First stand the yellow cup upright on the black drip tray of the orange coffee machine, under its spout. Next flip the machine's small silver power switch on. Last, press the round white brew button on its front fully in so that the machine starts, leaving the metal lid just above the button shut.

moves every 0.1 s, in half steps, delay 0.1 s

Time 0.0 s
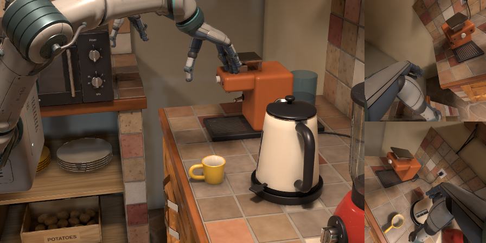C524 R514595539500600500586500552093t515490622i521603619m504605623r487605619l472601598e440548456 L454604647500600500414499448093t515510622i521397619m504395623r487394619l472398598e405539558

hold
L503502499
L508508497500498500500
L520516497498496499500e504500505
L534528495498494499500e505500507
L546540490498490499500e511502510
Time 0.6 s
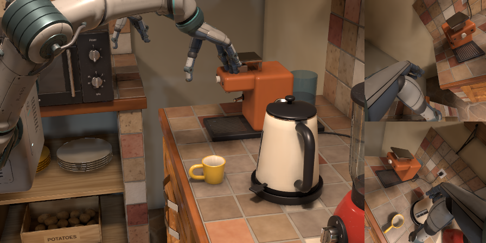C524 R514595539500600500586500552093t515490622i521603619m504605623r487605619l472601598e440548456 L456606647500600499415499447093t515510622i521397619m504395623r487394619l472398598e406539558

L556550483496488498500e513502509
L566560475496486498500e516502513
L573568467497486496500e519504512
L576574456498484495500e520504513
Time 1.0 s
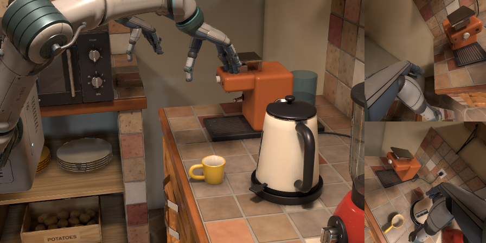C524 R514595539501600500586500552093t515490622i521603619m504605623r487605619l472601598e440548456 L468616643500600497420499440093t515510622i521397619m504395623r487394619l472398598e409540561

L576580444497484492500e520504514
L576584431497484487500e521506515
L574584416497482485500e523506516
L567578404495484484500e520506517
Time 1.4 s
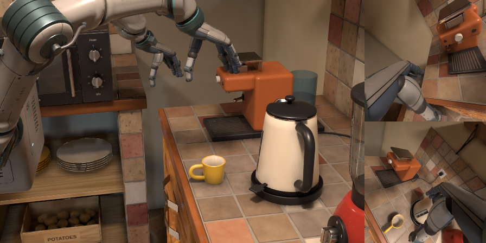C524 R514595539501600500586500552093t515490622i521603619m504605623r487605619l472601598e440548456 L485634631507600496428502431093t515510622i521397619m504395623r487394619l472398598e414541564

L560570391492486480500
L554562381492484476500e519508521
L541550380489484474500e520508519
L531538372485486472500e519508521
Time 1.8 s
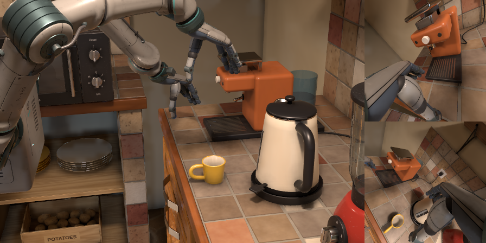C524 R514595539500600500586500552093t515490622i521603619m504605623r487605619l472601598e440548456 L499649608521597493437508422093t515510622i521397619m504395623r487394619l472398598e419543566

L521524371484488469500e518506522
L511512373482488469500e517508520
L504498383479488471500e513508518
L496490393478488473500e512506517
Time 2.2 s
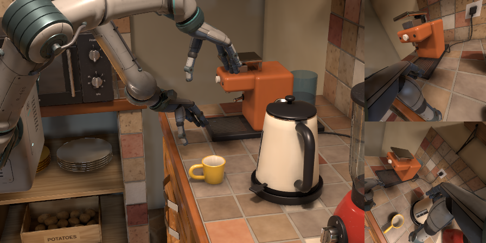C524 R514595539500600500586500552093t515490622i521603619m504605623r487605619l472601598e440548456 L505655580543589485448511415093t515510622i521397619m504395623r487394619l472398598e424545570

L492484406478490473500e512506515
L489478416479490476500e511506514
L485478432480492481500e508504511
L485480445481492484500e506504510
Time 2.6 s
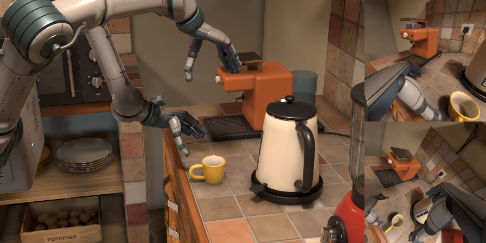C524 R514595539500600500586500552093t515490622i521603619m504605623r487605619l472601598e440548456 L504651558562575476457507410093t515510622i521397619m504395623r487394619l472398598e426546572

L488480458485494486500e505504507
L490486470489496490500e504502506
L495492484494498495500e503502504
L498498495
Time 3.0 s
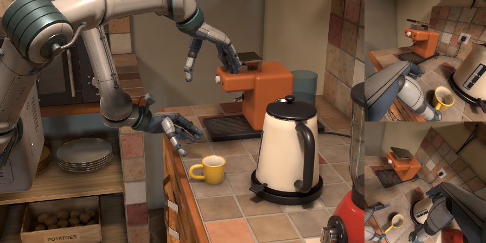C524 R514595539500600500586500552093t515490622i521603619m504605623r487605619l472601598e440548456 L501646548570565472462501407093t515510622i521397619m504395623r487394619l472398598e427547574

hold
hold
L514514494t500495500i500504501m500505500r500505500l500503502
L530528486
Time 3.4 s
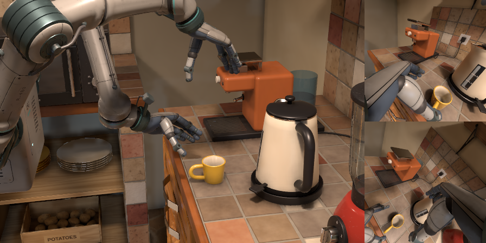C524 R514595539500600500586500552093t515490622i521603619m504605623r487605619l472601598e440548456 L501646547571564471462500407093t515510622i521397619m504395623r487395619l472398598e427547574

L538536483m500505500r500505500l500503502
L538536483t500496500m500505500r500504500l500503502
L535534484t500496500m500504500r500504500l500503502
L533534483i500502501
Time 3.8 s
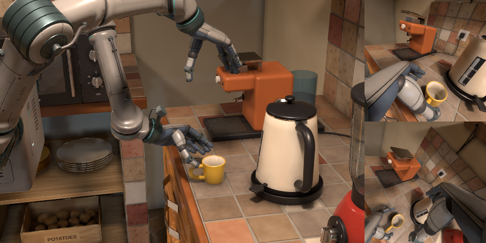C524 R514595539500600500586500552093t515490622i521603619m504605623r487605619l472601598e440548456 L509654543571564471462500407087t515504622i521401620m504402623r488401620l472403601e435553570

L531532484i500504501
L526526489
L516516495
hold
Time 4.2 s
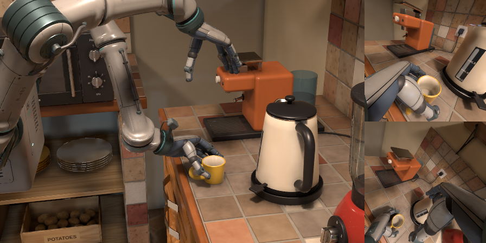C524 R514595539500600500586500552093t515490622i521603619m504605623r487605619l472601598e440548456 L516660540571564471462500407083t515501622i521404621m504403623r488404620l472404602e441560566

L500498500
hold
hold
hold
Lt500488500i500515502m500512500r500511500l500510504
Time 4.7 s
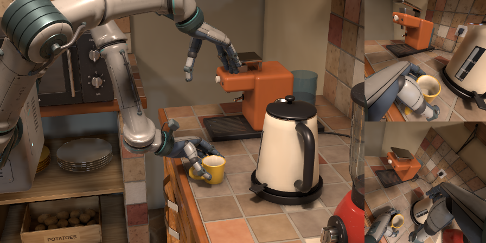C524 R514594539500600500586500552093t515490622i521603619m504605623r487605619l472601598e440548456 L516660540571564471462500407082t515501622i521405621m504403623r488404620l472404602e442561566

hold
Lt500489500i500513501m500512500r500511500l501510503
Lt500493500i500507500m500512500r500511500l501510503
Lt500494500i500505500m500505500r500506500l500503501
